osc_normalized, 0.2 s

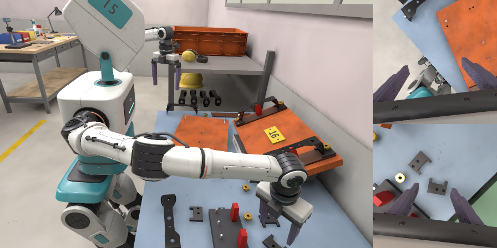R 629 -400 928, 18 15 -97, 60 -80 -1, 77. L 271 330 1109, 0 0 -100, 87 -50 0, 128. Base. Camera 328 -824 1497, 5 88 -47, 100 -3 4

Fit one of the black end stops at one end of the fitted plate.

[0.014, -0.018, -0.063, 0.000, 0.000, -0.058, -0.20, 0.000, 0.000, 0.000, 0.000, 0.000, 0.000, -1.00, 0.000, 0.000, 0.000]
